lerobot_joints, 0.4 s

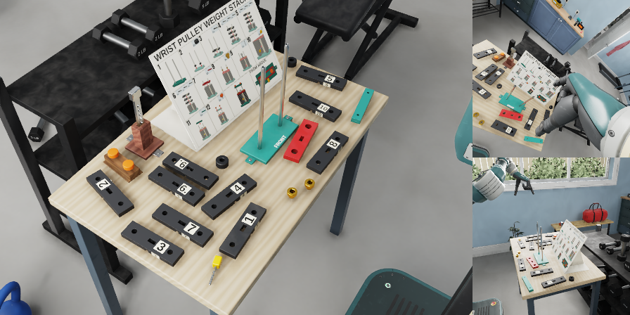R joints 119 41 -80 111 86 -97 68, 482 -80 539, 0 1 -100, 100 0 0, 72, tips 15 -12 123, 15 106 124, 6 44 74, -10 40 66, -21 39 60. Torso joints 729. Base. Camera 54 884 1108, 38 -55 -75, -82 -57 0
{"j1.pos": 119.4, "j2.pos": 41.5, "j3.pos": -79.8, "j4.pos": 110.5, "j5.pos": 86.4, "j6.pos": -96.9, "j7.pos": 68.4, "grip.pos": 75, "thumb_x.pos": 15.1, "thumb_y.pos": -12.3, "thumb_z.pos": 123.0, "index_x.pos": 15.4, "index_y.pos": 105.5, "index_z.pos": 123.8, "middle_x.pos": 6.0, "middle_y.pos": 43.7, "middle_z.pos": 74.2, "ring_x.pos": -9.7, "ring_y.pos": 40.2, "ring_z.pos": 66.4, "little_x.pos": -21.0, "little_y.pos": 38.8, "little_z.pos": 60.0, "t1.pos": 728.6, "forward.pos": 0.0, "left.pos": 0.0, "turn_left.pos": 0.0}

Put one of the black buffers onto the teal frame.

{"j1.pos": 119.5, "j2.pos": 42.2, "j3.pos": -79.6, "j4.pos": 111.0, "j5.pos": 86.7, "j6.pos": -97.0, "j7.pos": 68.2, "grip.pos": 75, "thumb_x.pos": 14.9, "thumb_y.pos": -12.0, "thumb_z.pos": 123.1, "index_x.pos": 15.3, "index_y.pos": 105.6, "index_z.pos": 123.9, "middle_x.pos": 5.9, "middle_y.pos": 43.4, "middle_z.pos": 74.9, "ring_x.pos": -9.8, "ring_y.pos": 40.4, "ring_z.pos": 66.2, "little_x.pos": -20.5, "little_y.pos": 38.2, "little_z.pos": 60.5, "t1.pos": 728.6, "forward.pos": 1.9, "left.pos": 2.2, "turn_left.pos": 0.2}
